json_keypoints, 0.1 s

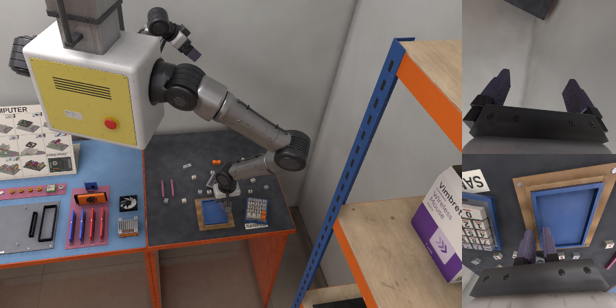R 147 -356 45, 0 0 -100, -46 89 0, 15. L 455 -118 517, 42 -53 -74, 78 62 -1, 94. Base. Camera -838 -524 1298, 71 12 -70, 23 -97 7
{"right": {"points": [147.3, -355.7, 165.3, 155.2, -371.4, 45.3, 138.9, -339.9, 45.3]}, "left": {"points": [405.5, -54.1, 605.1, 500.0, -82.5, 516.2, 410.9, -153.6, 517.2]}, "base": [0.0, 0.0, 0.000]}

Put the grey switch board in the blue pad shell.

{"right": {"points": [184.9, -344.1, 177.3, 210.3, -371.5, 57.2, 158.9, -316.9, 57.3]}, "left": {"points": [406.0, -53.9, 605.3, 500.5, -82.2, 516.3, 411.4, -153.3, 517.3]}, "base": [-0.1, 0.2, 0.000]}
